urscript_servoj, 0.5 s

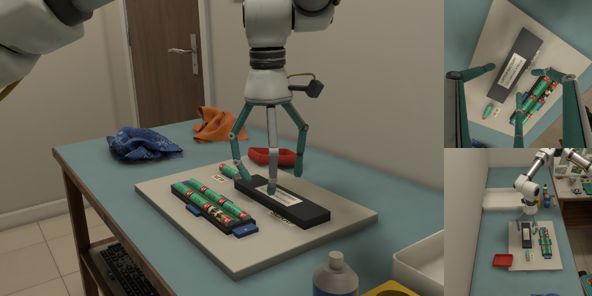R joints -50 135 48 101 -71 69 53, 532 -204 70, 0 0 -100, -99 16 0, 84, tips 0 -65 199, 33 22 199, -34 23 199. Torso joints 255. Base. Camera 12 -708 372, 60 74 -31, 76 -65 -5
servoj([-0.8809, 2.3493, 0.8350, 1.7669, -1.2329, 1.2120, 0.9258])
rq_move(132)
set_thumb([0.000, -0.065, 0.199])
set_index([0.033, 0.022, 0.199])
set_middle([-0.034, 0.023, 0.199])
set_torso([0.255])
set_base([0.000, 0.000, 0.0000])

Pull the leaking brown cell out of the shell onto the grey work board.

servoj([-0.8774, 2.3502, 0.8361, 1.7648, -1.2283, 1.2178, 0.9237])
rq_move(61)
set_thumb([0.000, -0.081, 0.199])
set_index([0.061, 0.036, 0.200])
set_middle([-0.061, 0.035, 0.200])
set_base([0.000, 0.000, -0.0001])
